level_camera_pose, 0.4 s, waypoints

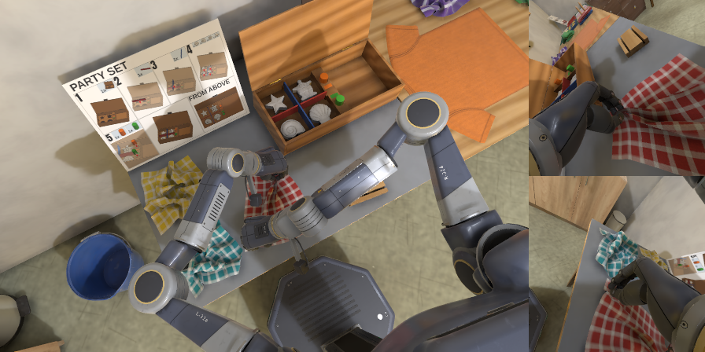R -31 902 112, -2 100 0, -99 -2 -15, 0, tips 16 44 124, 24 52 126, 6 51 125, -10 40 62, -21 39 56. L 14 909 304, 1 100 0, -91 1 -41, 0, tips 16 -42 122, 23 -57 125, 6 -56 123, -10 -43 56, -22 -42 51. Base. Camera 946, -1 95 32, 100 1 0
R492726278498600500401498485000t500500500i500500500m500500500r500500500l500500500 L504727326501600500409501459000t500500500i500500500m500500500r500500500l500500500 B500500500

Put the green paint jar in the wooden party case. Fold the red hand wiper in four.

Rt500503499i499497499m500498499r500501498l499501499 L503727326501600500409501459019t499514501i501489500m501487501r500502506l500502506
